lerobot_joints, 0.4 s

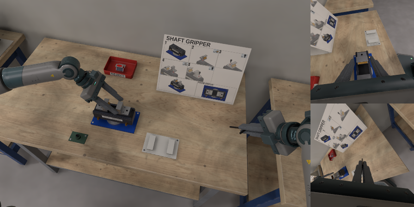R joints 95 52 -72 81 -74 81 -124, 726 -303 264, 30 49 -82, -32 -75 -57, 5. L joints 88 59 -84 106 -72 58 -28, 628 205 134, 20 -61 -77, -95 -32 1, 62. Torso joints 652. Base. Camera 249 -193 941, 49 26 -83, 51 -86 3
{"right_j1.pos": 94.7, "right_j2.pos": 51.9, "right_j3.pos": -71.8, "right_j4.pos": 81.3, "right_j5.pos": -73.9, "right_j6.pos": 80.7, "right_j7.pos": -123.6, "right_grip.pos": 4, "left_j1.pos": 87.7, "left_j2.pos": 58.6, "left_j3.pos": -84.0, "left_j4.pos": 106.4, "left_j5.pos": -72.3, "left_j6.pos": 58.0, "left_j7.pos": -27.9, "left_grip.pos": 48, "t1.pos": 651.9, "forward.pos": 0.0, "left.pos": 0.0, "turn_left.pos": 0.0}

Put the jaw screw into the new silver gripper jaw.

{"right_j1.pos": 94.6, "right_j2.pos": 52.0, "right_j3.pos": -71.8, "right_j4.pos": 81.4, "right_j5.pos": -74.0, "right_j6.pos": 80.5, "right_j7.pos": -123.6, "right_grip.pos": 0, "left_j1.pos": 99.0, "left_j2.pos": 61.3, "left_j3.pos": -86.7, "left_j4.pos": 112.6, "left_j5.pos": -73.1, "left_j6.pos": 72.5, "left_j7.pos": -5.8, "left_grip.pos": 38, "t1.pos": 654.2, "forward.pos": 0.0, "left.pos": 0.1, "turn_left.pos": 0.0}
